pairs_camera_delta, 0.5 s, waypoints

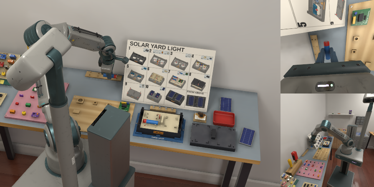R -148 -92 2058, 1 54 84, -17 83 -53, 17. Base. Camera 1453, 3 -73 -69

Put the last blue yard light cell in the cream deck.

position x=+136 y=+103 z=-103 rotation rx=-9.2 ry=-1.4 rz=+1.0 grip=-6 | base forward=+0 left=+0 turn_left=+0.0
